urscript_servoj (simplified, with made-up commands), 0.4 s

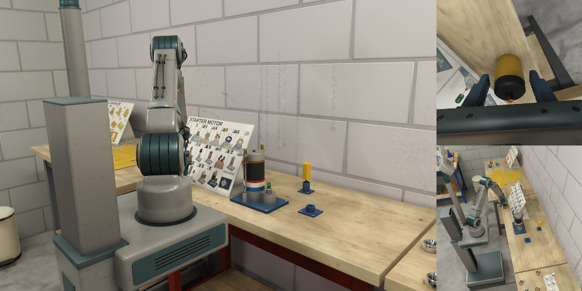R joints -50 40 -1 113 43 11 -62, 388 425 41, 11 32 -94, -94 34 0, 63. Torso joints 580. Base. Camera -403 -743 500, 65 73 -22, 74 -67 -3
servoj([-0.8802, 0.6986, -0.0202, 1.9756, 0.7531, 0.1938, -1.0755])
rq_move(109)
set_torso([0.580])
set_base([0.000, 0.000, 0.0000])

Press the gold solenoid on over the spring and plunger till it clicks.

servoj([-0.8761, 0.7028, -0.0142, 1.9747, 0.7543, 0.1887, -1.0775])
set_base([0.000, 0.000, -0.0001])
